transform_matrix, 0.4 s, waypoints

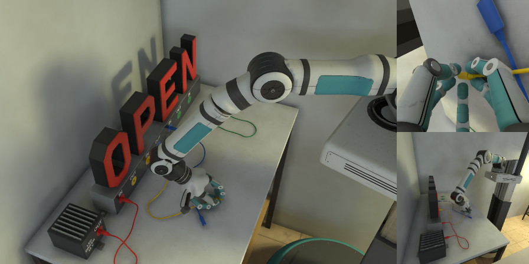R 424 305 28, -49 -43 -76, 80 -56 -21, 22, tips 0 -18 146, 19 -7 147, 12 16 147, -11 15 146, -19 -6 146. Base. Camera -34 977 1117, 44 -56 -70, -78 -62 0
matrix: 0.336 0.802 -0.494 0.424 0.711 -0.560 -0.425 0.305 -0.618 -0.209 -0.758 0.028; gripper: 0.022; thumb: 0.000 -0.018 0.146; index: 0.019 -0.007 0.147; middle: 0.012 0.016 0.147; ring: -0.011 0.015 0.146; little: -0.019 -0.006 0.146
base: 0.000 0.000 0.000

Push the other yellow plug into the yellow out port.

matrix: 0.336 0.802 -0.494 0.424 0.711 -0.560 -0.425 0.305 -0.617 -0.209 -0.758 0.028; gripper: 0.013; thumb: 0.000 -0.010 0.147; index: 0.019 -0.006 0.146; middle: 0.013 0.016 0.147; ring: -0.007 0.010 0.146; little: -0.013 -0.005 0.146
